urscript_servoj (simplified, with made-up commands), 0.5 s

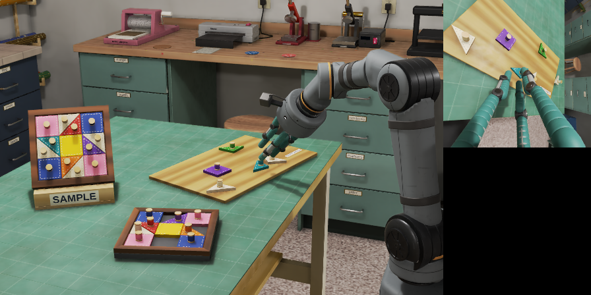R joints -79 120 6 103 8 34 59, 492 -140 79, 60 -34 -73, 63 -36 69, 27. Torso joints 537. Camera 7 1317 641, 36 -87 -34, -93 -38 -2
servoj([-1.3777, 2.0924, 0.1034, 1.8014, 0.1353, 0.5850, 1.0314])
rq_move(202)
set_torso([0.537])

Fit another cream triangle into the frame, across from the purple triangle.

servoj([-1.1372, 2.0746, 0.1807, 1.7272, 0.3287, 0.6634, 0.6785])
